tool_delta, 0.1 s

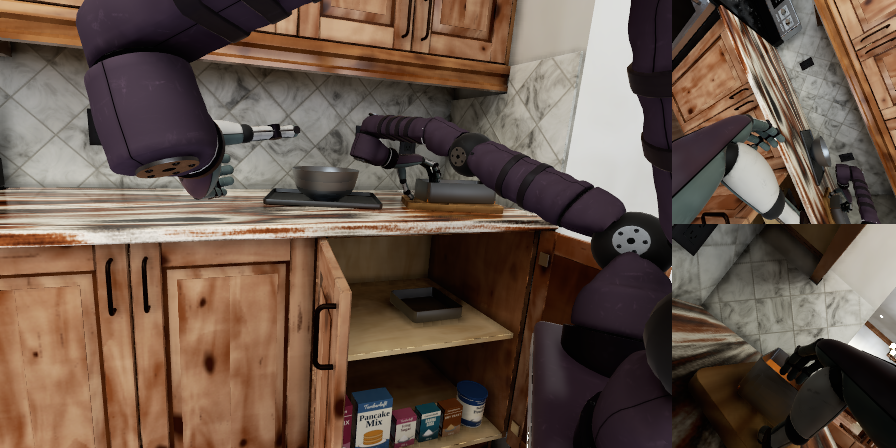R 284 143 1268, 55 81 20, 75 -58 31, 74, tips 16 -1 140, 21 88 140, 4 88 141, -12 89 136, -28 91 121. L -110 18 549, 53 -1 85, 79 -37 -49, 114, tips 15 24 137, 21 -109 141, 4 -109 141, -13 -110 136, -28 -111 118. Camera 610, 1 21 98, 100 -5 0

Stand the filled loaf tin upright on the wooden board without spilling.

R500498501500500500508t499493499i500500500m500500500r500500500l500500500 L500500500
